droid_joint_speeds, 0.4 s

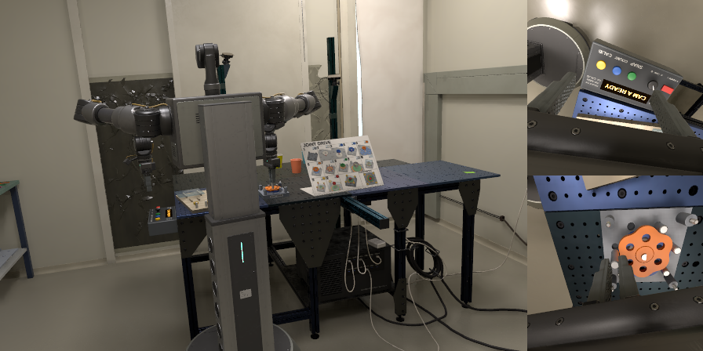R joints 96 55 -123 125 -65 -12 63, 385 -363 94, -1 0 -100, 100 5 -1, 11. L joints 102 39 -117 128 -69 -5 85, 412 265 148, 0 0 -100, 100 0 0, 102. Torso joints 785. Base. Camera -1632 426 574, 92 -34 -20, -36 -93 -7

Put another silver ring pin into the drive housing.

[-0.07, 0.01, 0.00, -0.03, 0.06, -0.06, -0.05, 1.00, 0.00, 0.00, 0.00, 0.00, 0.00, 0.00, 0.00, 0.08, 0.000, 0.000, 0.000, 0.000]
